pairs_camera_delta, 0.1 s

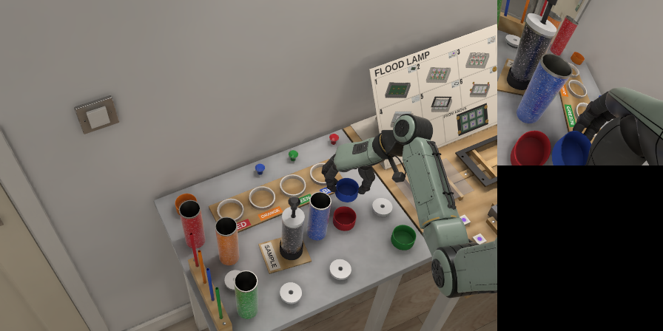R 259 54 1534, 2 62 78, -97 -19 18, 53, tips 20 19 149, 31 90 150, 8 90 150, -13 51 68. Camera 1339, -2 -61 -79

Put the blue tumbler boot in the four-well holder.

position x=-24 y=-28 z=+32 rotation rx=+0.6 ry=+0.0 rz=+0.3 grip=-15 thumb thumb_x=+1 thumb_y=+12 thumb_z=-2 index index_x=+0 index_y=-6 index_z=-1 middle middle_x=+0 middle_y=-6 middle_z=-2 ring ring_x=+0 ring_y=+0 ring_z=+0
